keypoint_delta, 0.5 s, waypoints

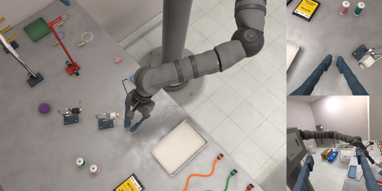R -261 599 672, 91 7 -41, -41 5 -91, 124. L -98 927 270, -32 87 -37, -80 -4 59, 14. Camera 1771, -5 92 40, 100 5 0

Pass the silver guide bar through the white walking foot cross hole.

R500500500 L518521469473491522457488506
